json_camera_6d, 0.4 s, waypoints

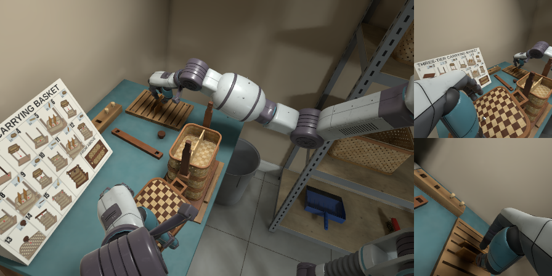R -187 -162 1149, -17 44 88, -83 -55 11, 2, tips 21 42 153, 24 75 155, 9 54 93. L -128 161 590, 18 37 91, 74 57 -37, 119, tips 23 21 149, 30 -123 154, 7 -117 155. Base. Camera 795, 15 -71 -69
{"right": {"position": [-0.187, -0.162, 1.149], "rotation": [-0.534, 0.712, -0.455, -0.827, -0.551, 0.110], "gripper": 0.002, "thumb": [0.021, 0.042, 0.153], "index": [0.024, 0.075, 0.155], "middle": [0.009, 0.054, 0.093]}, "left": {"position": [-0.128, 0.161, 0.590], "rotation": [0.655, -0.736, 0.173, 0.735, 0.567, -0.372], "gripper": 0.119, "thumb": [0.023, 0.021, 0.149], "index": [0.030, -0.123, 0.154], "middle": [0.007, -0.117, 0.155]}, "base": [0.000, 0.000, 0.000]}

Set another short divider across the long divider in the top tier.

{"right": {"position": [-0.191, -0.145, 1.166], "rotation": [-0.534, 0.710, -0.458, -0.828, -0.550, 0.112], "gripper": 0.003, "thumb": [0.021, 0.042, 0.153], "index": [0.024, 0.075, 0.155], "middle": [0.009, 0.054, 0.093]}, "left": {"position": [-0.128, 0.160, 0.589], "rotation": [0.655, -0.736, 0.174, 0.735, 0.566, -0.373], "gripper": 0.106, "thumb": [0.021, 0.017, 0.150], "index": [0.030, -0.123, 0.154], "middle": [0.007, -0.107, 0.155]}, "base": [0.000, 0.000, -0.001]}
